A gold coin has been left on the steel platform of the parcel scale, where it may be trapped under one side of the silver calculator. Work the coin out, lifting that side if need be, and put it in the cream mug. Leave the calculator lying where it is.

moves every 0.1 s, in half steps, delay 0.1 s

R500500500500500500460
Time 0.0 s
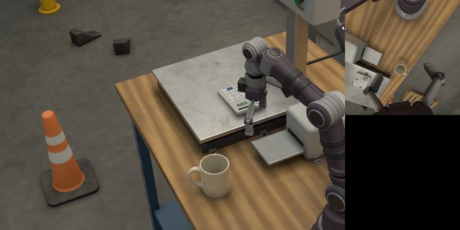C539 R525702488500600500460500408092e555672455

R501502508503494503460
R501504521510486505460
R506512545522468507500
R510520573537448507460
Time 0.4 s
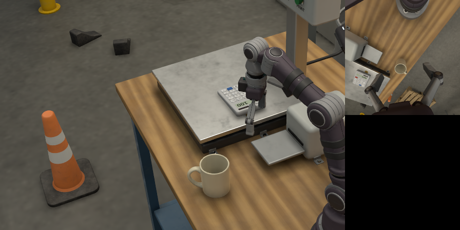C539 R525702490498600503463502407086e555672455

R513528585545436507460
R511530581546436502463
R509528569540444500500
R508524561537450497500e496496478
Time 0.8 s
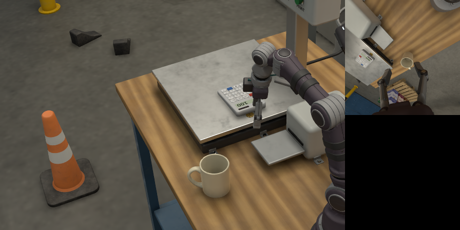C539 R527707502492597523493522403052e556671453

R512528566541448491500
R516540582551438483500
R521552597562430472500
R522562605570424463500
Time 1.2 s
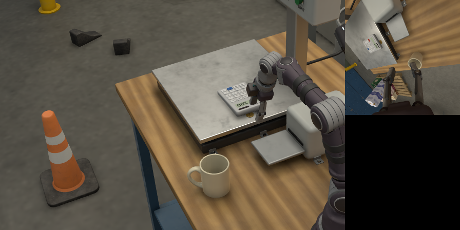C539 R528712513486590540522543412037e556671451

R522566605571422456500
R522572603571424450500
R521574601571426445500
R519578597570428442500
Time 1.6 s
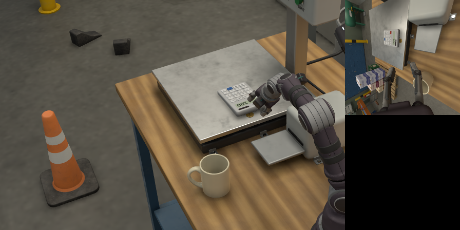C539 R531722529482574565563559450037e550673453

R517582596570432437500
R514586593570434435500
R511588592569438434500
R508590589570440431500
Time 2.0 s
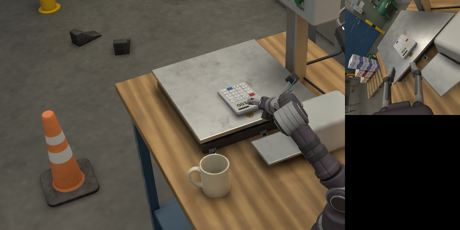C539 R533734545476553581590543499037e540683464

R502588580564446438500
R496582568551456449500
R492568552534470466500
R490550536
